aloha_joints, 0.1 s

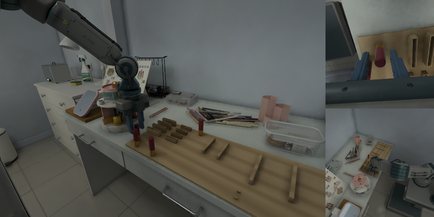R joints -46 56 -53 113 65 46 50, 522 49 63, 0 -1 -100, 100 -10 0, 36. Torso joints 512. Base. Camera 177 -368 349, 72 59 -37, 61 -79 -7
[-0.805, 0.984, -0.919, 1.978, 1.132, 0.810, 0.877, 0.33, 0.512, 0.000, 0.000, 0.000]

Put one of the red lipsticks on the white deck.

[-0.805, 0.984, -0.918, 1.978, 1.133, 0.810, 0.877, 0.00, 0.512, 0.000, 0.000, 0.000]
